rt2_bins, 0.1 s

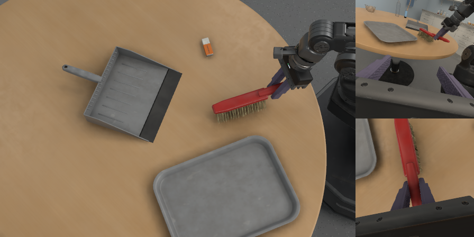R 244 -381 812, 28 -31 -91, -75 -66 0, 22. L 387 55 851, 0 -96 -27, -100 -1 4, 110. Camera 985 -222 2346, -33 -23 -92, -41 91 -8

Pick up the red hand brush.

0 117 121 131 128 127 114 255 128 128 128 128 128 128 0
